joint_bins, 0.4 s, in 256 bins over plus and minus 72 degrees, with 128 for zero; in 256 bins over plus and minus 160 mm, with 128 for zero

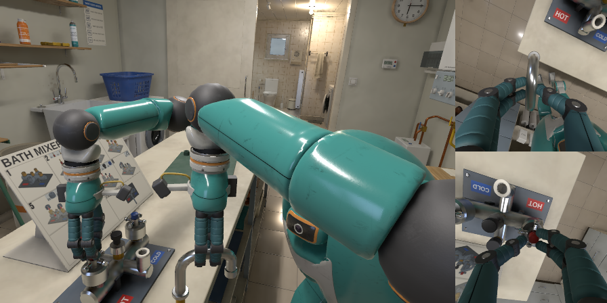R joints 127 40 -86 62 110 -90 -25, 606 -51 134, -1 7 -100, 27 96 7, 13, tips 0 -15 145, 12 16 147, -12 14 147. L joints 131 62 -74 111 -66 98 -24, 422 102 195, 3 4 -100, -25 -97 -5, 12, tips 0 15 145, 12 -14 147, -12 -14 146. Torso joints 400. Base. Camera 541 464 501, -36 -88 -33, -93 36 5

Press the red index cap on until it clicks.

129 128 129 127 128 127 128 32 128 128 128 128 129 128 128 129 128 128 128 128 128 128 128 128 1 128 128 128 128 128 128 128 128 128 128 128 128 128
